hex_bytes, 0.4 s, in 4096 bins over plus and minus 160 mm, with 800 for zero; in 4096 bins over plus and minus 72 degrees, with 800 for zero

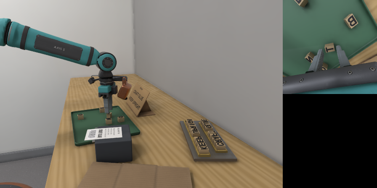R -161 323 905, 0 100 0, 17 0 99, 35. Base. Camera 1191, 0 27 96, 100 2 0

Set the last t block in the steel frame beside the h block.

7F77FD8B6800800800AEA800800800
